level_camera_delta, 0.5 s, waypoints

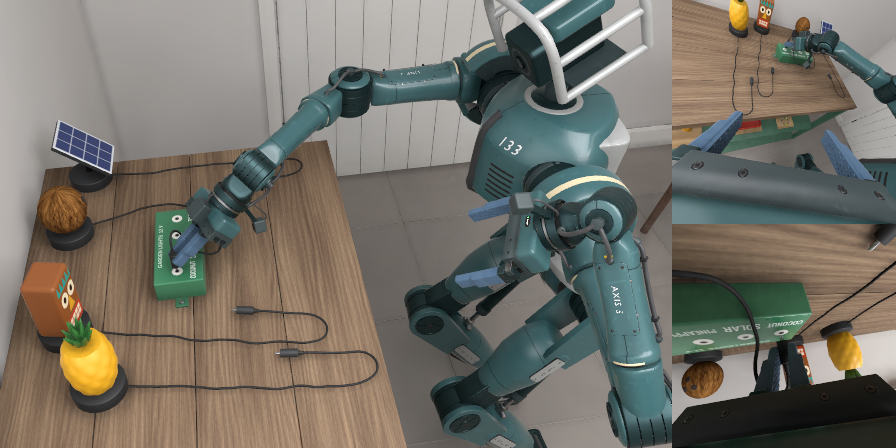R -290 928 908, -67 62 -40, 49 -2 -87, 13. L 198 756 756, -72 61 33, 26 -21 94, 110. Base. Camera 1847, 0 68 73, 100 1 0

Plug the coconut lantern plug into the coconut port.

R500510500500500500488 L500500500 B500500500
